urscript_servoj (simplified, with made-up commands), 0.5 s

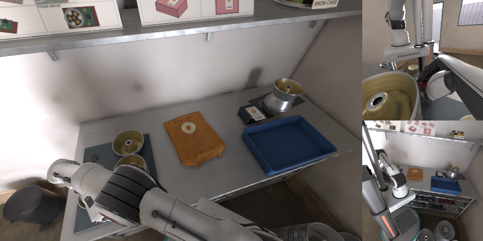R joints -95 62 64 -111 -149 115, 38 444 929, 40 -51 -76, -63 -76 18, 7, tips 21 51 176, 33 80 177, 9 79 180, -14 61 79, -31 59 72. Torso joints 583. Base. Head 26 50. Camera 8 194 1645, 58 28 -77, 44 -90 0
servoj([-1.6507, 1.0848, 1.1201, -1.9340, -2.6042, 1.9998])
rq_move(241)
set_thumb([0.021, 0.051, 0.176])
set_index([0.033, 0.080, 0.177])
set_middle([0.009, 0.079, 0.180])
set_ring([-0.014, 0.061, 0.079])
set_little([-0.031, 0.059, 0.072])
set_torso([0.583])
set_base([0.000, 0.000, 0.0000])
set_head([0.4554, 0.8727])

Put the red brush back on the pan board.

servoj([-1.6520, 1.1111, 1.1107, -1.9760, -2.5577, 1.9649])
rq_move(254)
set_thumb([0.025, 0.067, 0.171])
set_index([0.030, 0.067, 0.173])
set_middle([0.009, 0.074, 0.177])
set_ring([-0.015, 0.061, 0.079])
set_little([-0.030, 0.059, 0.073])
set_base([0.000, 0.000, 0.0002])
